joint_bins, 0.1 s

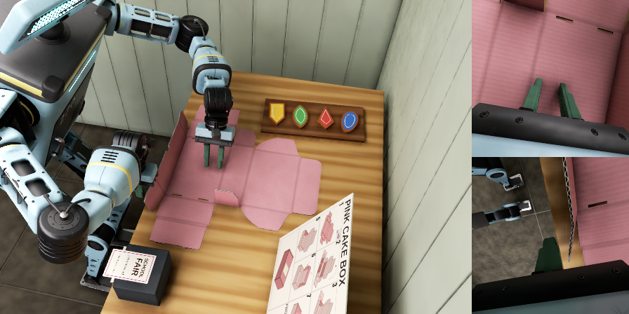R joints 114 44 -106 135 78 -78 3, 329 -158 46, -3 1 -100, 100 0 -3, 0. L joints 93 26 -82 93 80 -66 -26, 503 10 18, 0 -43 -90, -100 0 0, 30. Torso joints 409. Base. Camera 759 -856 1118, -13 63 -77, 98 20 -1

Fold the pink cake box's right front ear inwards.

128 129 128 128 128 128 128 0 128 128 128 128 128 128 128 70 128 128 128 128
